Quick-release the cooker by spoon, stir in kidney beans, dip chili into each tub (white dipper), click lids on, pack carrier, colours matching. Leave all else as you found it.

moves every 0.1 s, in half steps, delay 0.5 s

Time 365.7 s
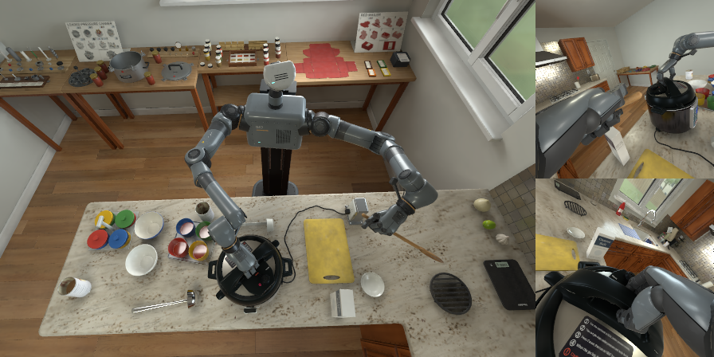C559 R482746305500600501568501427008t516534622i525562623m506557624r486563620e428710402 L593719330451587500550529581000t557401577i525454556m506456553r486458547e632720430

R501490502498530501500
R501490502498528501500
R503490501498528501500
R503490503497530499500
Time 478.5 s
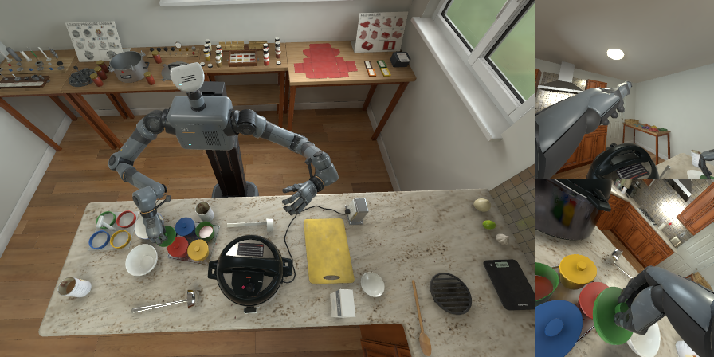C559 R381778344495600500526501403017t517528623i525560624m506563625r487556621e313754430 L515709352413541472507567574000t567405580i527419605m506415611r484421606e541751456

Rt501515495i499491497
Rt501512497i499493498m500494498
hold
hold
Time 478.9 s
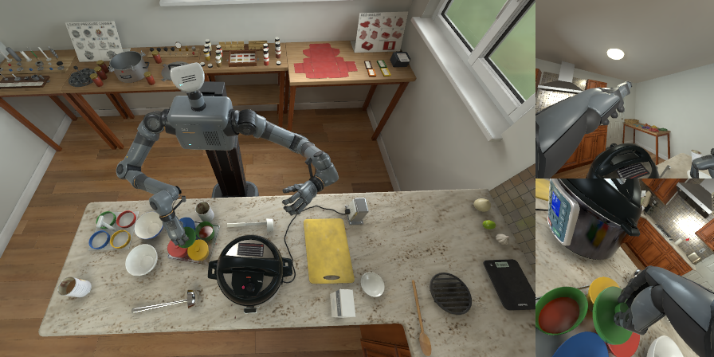C559 R403782344500600500544501410017t517528623i525560624m506563625r487556621e324757421 L515709352413541472507567574000t567405580i527419605m506415611r484421606e541751456

R531504527495500508500
R563510553490500519500
R576512565488500524500t501514496
R573514562488498524500t502516496i499491497m500493497
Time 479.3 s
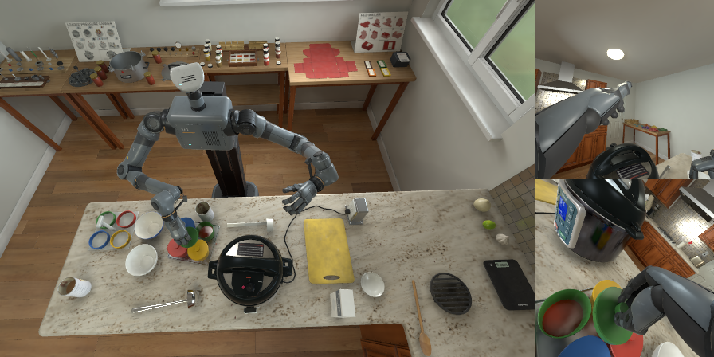C559 R403782344500600500545500411017t517528623i525560625m506563625r487556621e325758420 L515709352413541472507567574000t567405580i527419605m506415611r484421606e541752456

R556524547491498521500t502517495i499490497
R536534527496500517500t502518495
R517538511501500513500i499490496
R505534502t501515496i499491497
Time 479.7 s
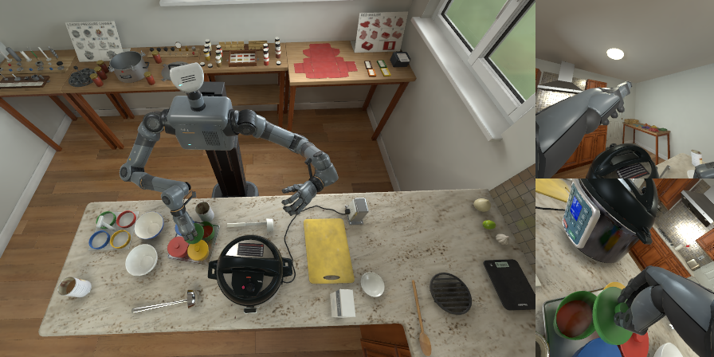C559 R411783351491599495545500411017t517528623i525560625m506563625r487556621e328759419 L515709352413541473508567574000t567405580i527419605m506415611r484421606e540752456

R501520502t501513496i499492497m500494497
R499508503500500500500t501512497i499493498
hold
Rm500494498
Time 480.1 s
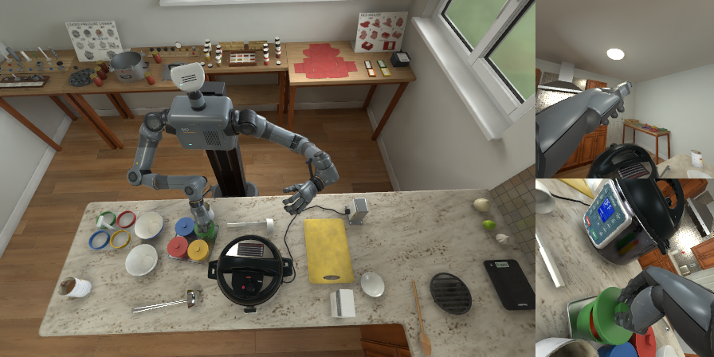C559 R421789359477597490545501411017t517528623i525560625m506563625r487556621e337762415 L515709352413540472507567574000t567405580i527419605m506415611r484421606e541751456

hold
hold
hold
R497500499
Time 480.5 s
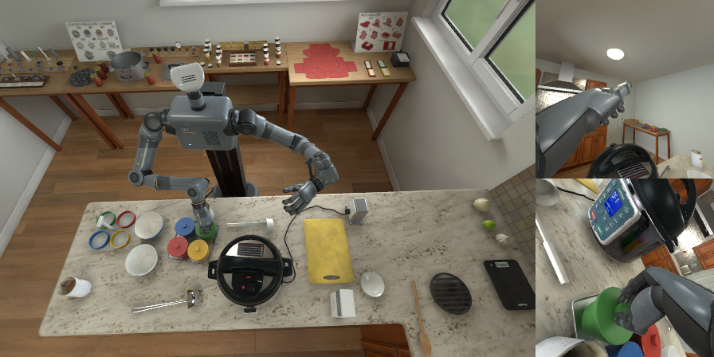C559 R421793359475596490546502411017t517528623i525560625m506563624r487556621e339763415 L515709352413541472507567574000t567405580i527419605m506415611r484421606e541751456

hold
hold
hold
R500502500
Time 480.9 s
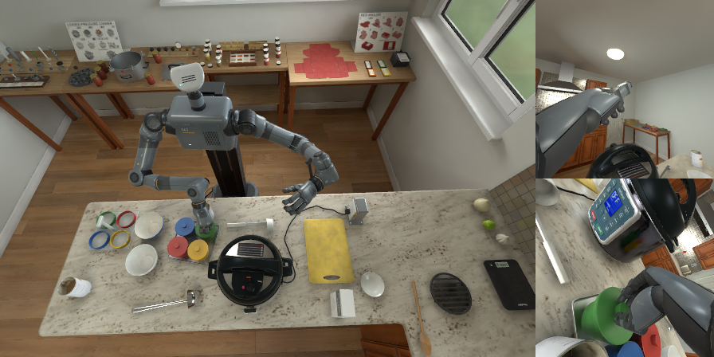C559 R421793359475596490546502411017t517528623i525560625m506563625r487556621e338763415 L515709352413540472507567574000t567405580i527419605m506415611r484421606e541752456

R501506502
R499506503
R493502503
R488500502
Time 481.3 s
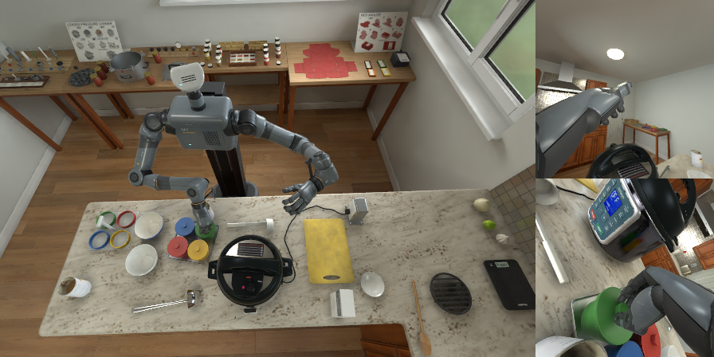C559 R421793359475596490546502411017t517528623i525560625m506563625r487556621e338763415 L515709352413540472507567574000t567405580i527419605m506415611r484421606e541752456

R488500502
R488502502499500496500e485496506
R490506502498500488500
R492510501497500480500
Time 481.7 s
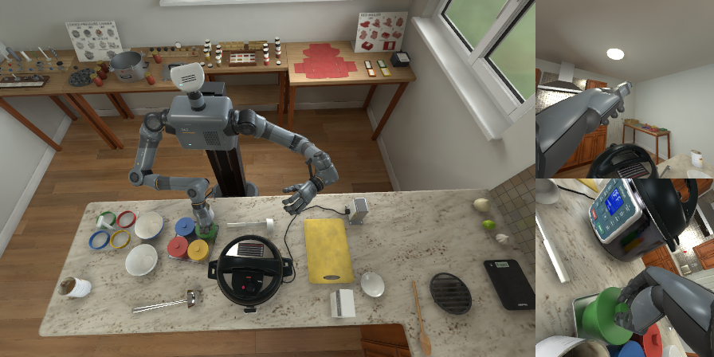C559 R421794359475596490546503411017t517528623i525560625m506563625r487556621e338763415 L515709352413540472507567574000t567405580i527419605m506415611r484421606e541752456

R492510501497500480500
R496510500498500488500
R497510499500500496500t502514496i499492497
R499512498507500495500t502517496i499492497m500493498
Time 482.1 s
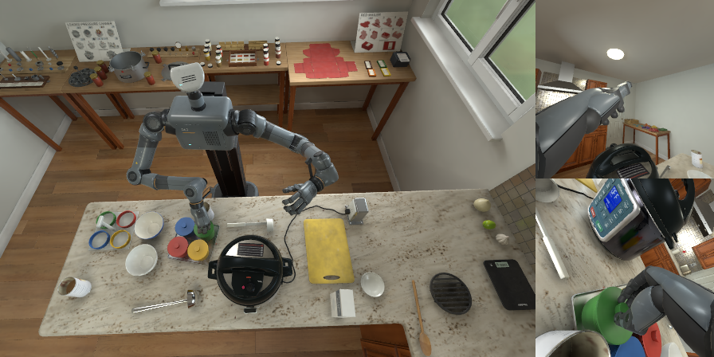C559 R419794360477597489546501411017t517528623i525560625m506563625r487556621e335763417 L515709352413540472507567574000t567405580i527419605m506415611r484421606e541752456

R501512497512500491500t502519495i499491497
R499512496511500489500t502519494
R497514497512500491500m500494497
R497516497512500493500
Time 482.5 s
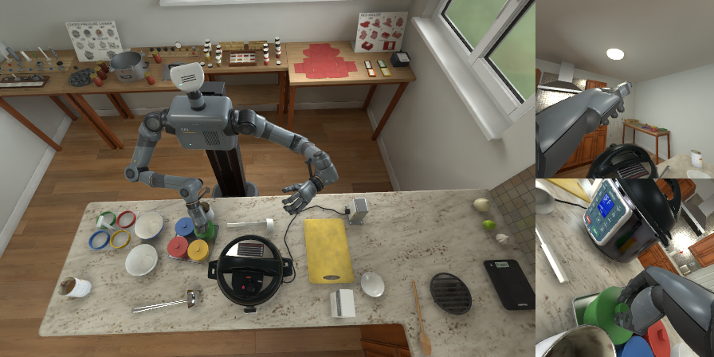C559 R418796360489599487545494411017t517527623i525560625m506563624r487556621e330765422 L515709352413540472507567574000t567405580i527419605m506415611r484421606e541752456

R499518496511500494500
R497522497509500495500
R497524499
R497526499
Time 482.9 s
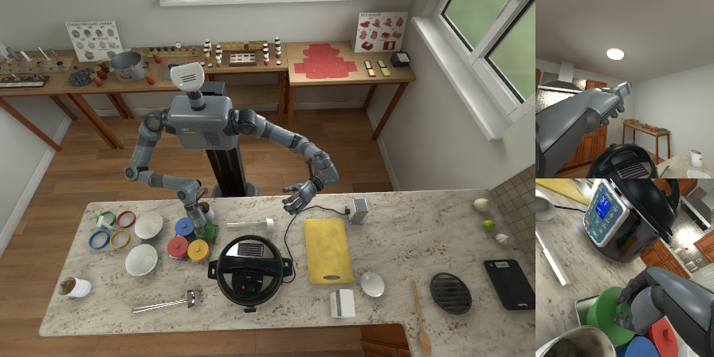C559 R418796360495600493545496411016t517527623i525559624m506562624r487556621e329765423 L515709353413540472507567574000t567405580i527419605m506415611r484421606e540752456

R497528499
R497530499505500502500
hold
hold
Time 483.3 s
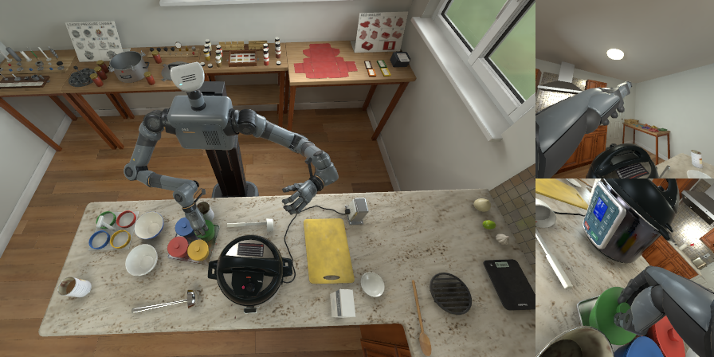C559 R418797360501600498545498411016t517527623i525558624m506561623r487556621e329765424 L515709353413540472507567574000t567405580i527419605m506415611r484421606e540752456

hold
R497532499
R497536499
R498540501
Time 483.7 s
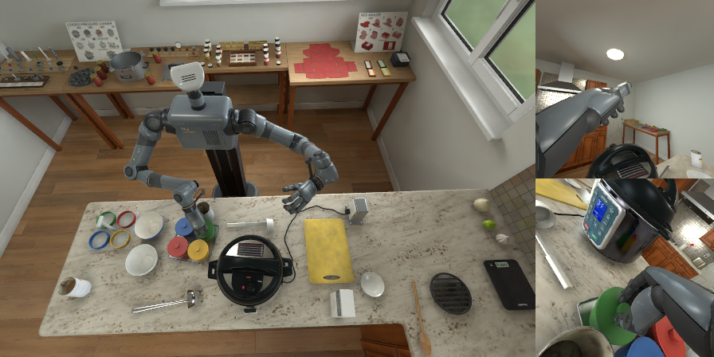C559 R418797359501600498545497411016t517527623i524558624m506561623r487556621e328765424 L515709353413540472507567574000t567405580i527419605m506415611r484421606e540752456

R498542501
R498544501
hold
R496544501
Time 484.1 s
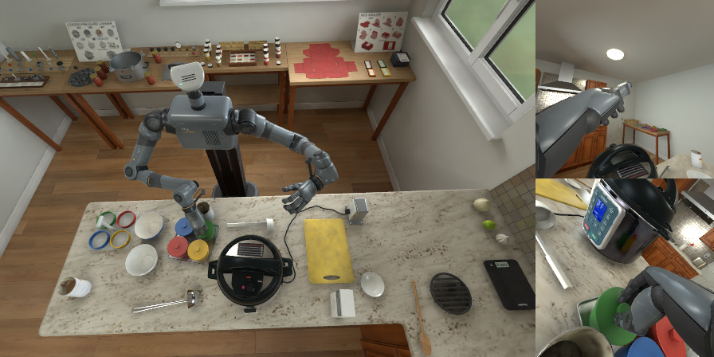C559 R418797359501600498545497411016t517526623i524557623m506561623r487556621e328765424 L515709353413540472507567574000t567405580i527419605m506415611r484421606e540752456

R496546501
hold
hold
hold
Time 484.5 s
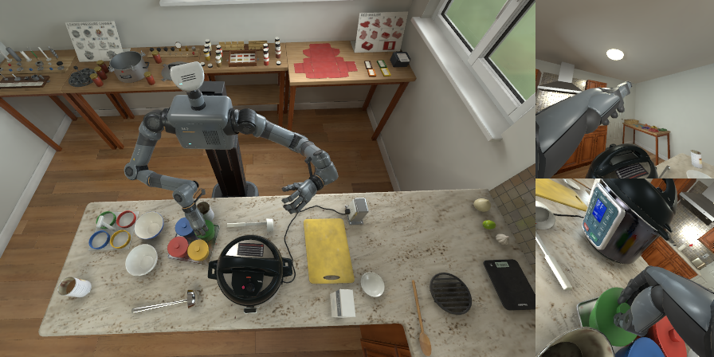C559 R418797359502600497545496411016t517526623i524557623m506560623r487556621e329766425 L515708353413540472508567574000t567405580i527419605m506415611r484421606e540752456

hold
hold
hold
hold
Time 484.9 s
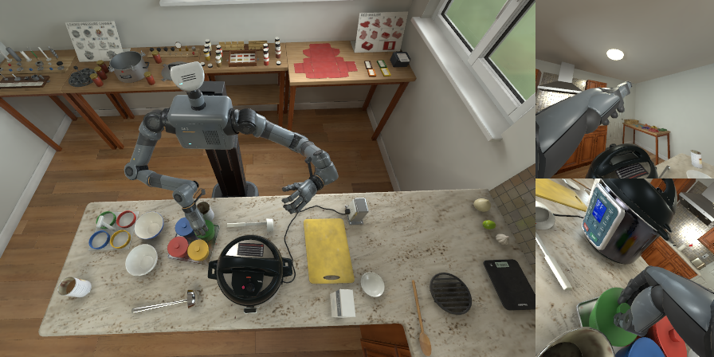C559 R418797359502600497545496411016t517526623i524557623m506560623r487556621e329766425 L515708353413540472507567574000t567405580i527419605m506415611r484421606e540752456

R496548501
hold
R496546501
hold
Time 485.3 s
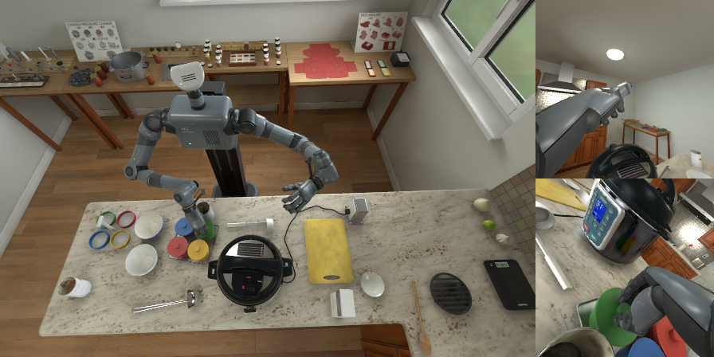C559 R418797359502600497545496411016t517526623i524557623m506560623r487556621e329766425 L515708353413540472507567574000t567405580i527419605m506415611r484421606e540752456

hold
R498542501512500508500
R498540501514498510500
R498538501512498508500
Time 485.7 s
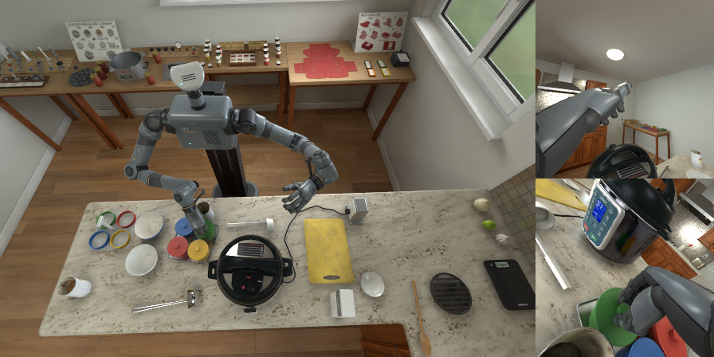C559 R418797359502600497545496411016t517526623i524557623m506560623r487556621e329766425 L515708353413540472507567574000t567405580i527419605m506415611r484421606e540752456

R496536501509500507500
R497536499
hold
R499536496
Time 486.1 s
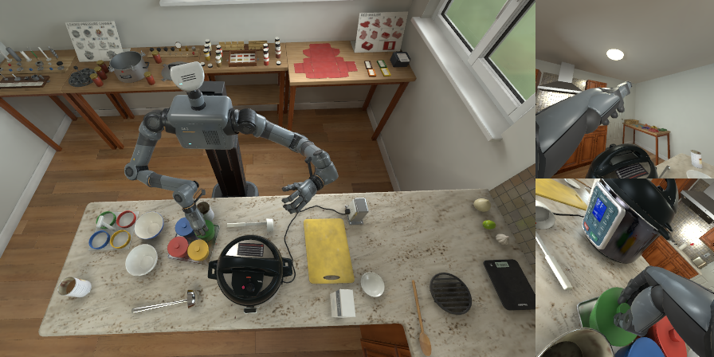C559 R418797359501600499545498411016t517526623i524557623m506560623r487556621e329766424 L515708353413540472507567574000t567405580i527419605m506415611r484421606e541752456

hold
hold
hold
hold
